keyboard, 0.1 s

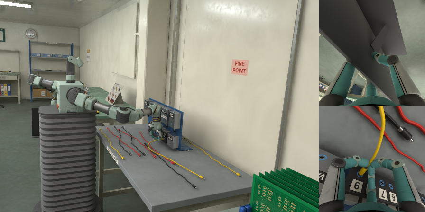R 23 608 1914, 12 99 6, -43 0 90, 2, tips 0 -16 133, 5 2 133, -5 1 134. L -1015 599 2602, -12 97 23, 42 25 -87, 0, tips 0 7 146, 5 -6 146, -4 -6 145. Base. Camera 650, 1 18 98, 100 -6 0

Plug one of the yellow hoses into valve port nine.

R> x1 index -1 -1 -1 middle 1 -1 -1 L> z57
